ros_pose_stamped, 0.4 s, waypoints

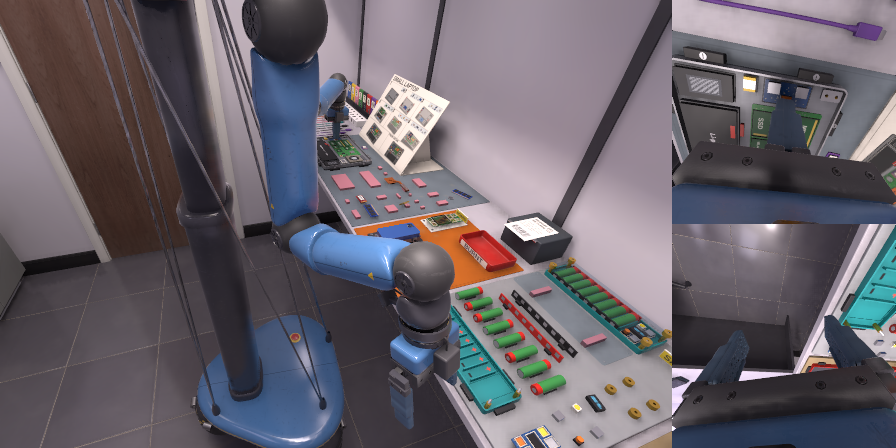R 240 -532 88, 12 -23 -97, 89 46 0, 94. L 350 659 30, 0 0 -100, 99 12 0, 0. Base. Camera 33 -763 602, 18 79 -59, 98 -21 3
right_pose: {position: {x: 0.2405, y: -0.5315, z: 0.0884}, orientation: {x: 0.518, y: 0.846, z: -0.067, w: 0.109}}
right_gripper: {position: 0.0940}
left_pose: {position: {x: 0.3501, y: 0.6590, z: 0.0300}, orientation: {x: -0.665, y: -0.747, z: 0.000, w: 0.002}}
left_gripper: {position: 0.0000}
base: {forward: 0.0000, left: 0.0000, turn_left: 0.000}

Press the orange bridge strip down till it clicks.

right_pose: {position: {x: 0.2408, y: -0.5321, z: 0.0876}, orientation: {x: 0.518, y: 0.846, z: -0.067, w: 0.109}}
left_pose: {position: {x: 0.3504, y: 0.6593, z: 0.0153}, orientation: {x: -0.665, y: -0.747, z: 0.000, w: 0.002}}
left_gripper: {position: 0.0004}
base: {forward: 0.0004, left: -0.0003, turn_left: 0.000}
